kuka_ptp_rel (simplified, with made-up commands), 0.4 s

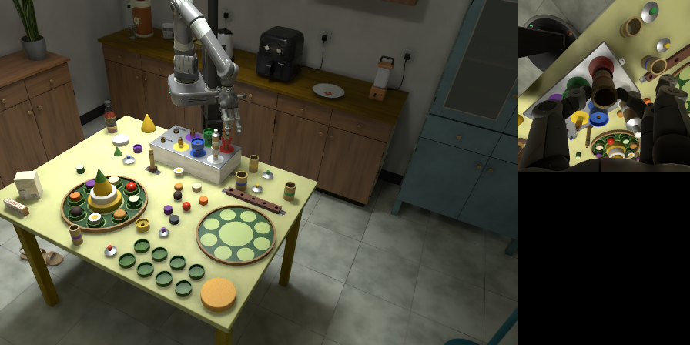R joints -69 21 45 116 -36 55 15, -77 458 1111, 0 6 -100, -10 99 6, 38, tips 0 -32 176, 30 102 174, 0 30 178, -30 95 176. Torso joints 871. Base. Camera 342 2164 2133, -27 -75 -60, -96 28 8

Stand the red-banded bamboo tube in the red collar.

PTP_REL {A1 -0.89, A2 1.31, A3 -0.85, A4 0.49, A5 -0.94, A6 -1.69, A7 1.72}
GRIP(23.9)
